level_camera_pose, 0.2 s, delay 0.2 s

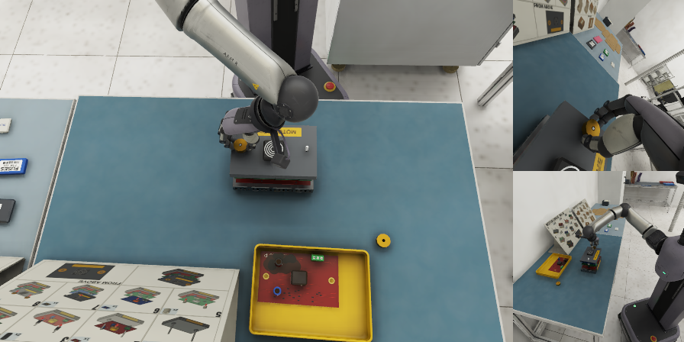R -62 651 312, -1 100 -1, -97 -1 25, 20, tips 13 23 104, 20 56 105, 5 54 105, -9 36 47. Base. Camera 775, -4 93 36, 100 5 0
R485663328499600499403499525020t500500500i500500500m500500500r500500500 B500500500

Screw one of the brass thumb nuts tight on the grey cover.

R484663328500600500406500466029t500495500i500505500m501505500
